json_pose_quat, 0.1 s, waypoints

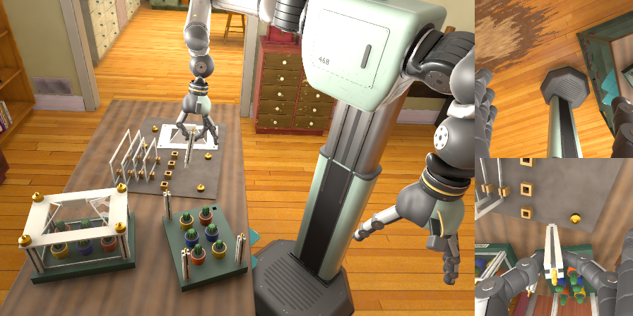R 396 -320 208, 25 10 -96, -84 52 -16, 10, tips 0 -15 143, 23 84 143, 0 13 145, -23 79 144. L 447 382 378, -1 0 -100, 40 -92 0, 126, tips 0 76 145, 23 -74 147, 0 -74 147, -23 -74 147. Base. Camera 931 440 847, -56 -56 -61, -74 67 6
{"right": {"position": [0.396, -0.320, 0.208], "rotation": [0.135, -0.489, 0.862, -0.018], "gripper": 0.010, "thumb": [0.000, -0.015, 0.143], "index": [0.023, 0.084, 0.143], "middle": [0.000, 0.013, 0.145], "ring": [-0.023, 0.079, 0.144]}, "left": {"position": [0.447, 0.382, 0.378], "rotation": [0.002, -0.979, -0.206, 0.003], "gripper": 0.126, "thumb": [0.000, 0.076, 0.145], "index": [0.023, -0.074, 0.147], "middle": [0.000, -0.074, 0.147], "ring": [-0.023, -0.074, 0.147]}, "base": [0.000, 0.000, 0.000]}

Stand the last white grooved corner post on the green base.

{"right": {"position": [0.412, -0.246, 0.199], "rotation": [0.083, -0.528, 0.845, 0.013], "gripper": 0.000, "thumb": [0.000, 0.017, 0.124], "index": [0.023, 0.089, 0.139], "middle": [0.000, -0.034, 0.110], "ring": [-0.023, 0.078, 0.145]}, "left": {"position": [0.448, 0.382, 0.378], "rotation": [0.001, -0.980, -0.200, 0.003]}}
